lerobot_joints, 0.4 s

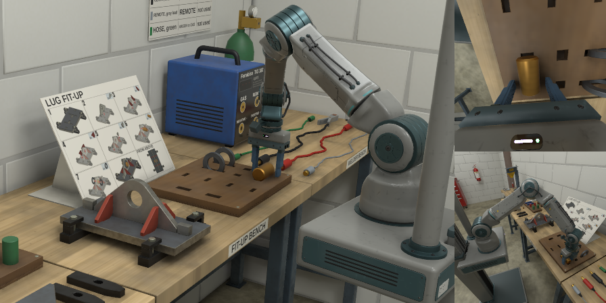R joints 2 54 -38 93 43 48 23, 556 -256 860, 0 0 -100, 99 15 0, 63. Torso joints 549. Base. Camera -546 1505 1524, 55 -78 -29, -80 -59 6
{"j1.pos": 1.9, "j2.pos": 54.3, "j3.pos": -38.0, "j4.pos": 93.1, "j5.pos": 42.6, "j6.pos": 47.7, "j7.pos": 23.3, "grip.pos": 57, "t1.pos": 549.4, "forward.pos": 0.0, "left.pos": 0.0, "turn_left.pos": 0.0}

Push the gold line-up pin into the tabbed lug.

{"j1.pos": 2.0, "j2.pos": 54.4, "j3.pos": -37.9, "j4.pos": 93.2, "j5.pos": 42.7, "j6.pos": 47.5, "j7.pos": 23.2, "grip.pos": 20, "t1.pos": 549.3, "forward.pos": 0.0, "left.pos": 0.0, "turn_left.pos": 0.0}
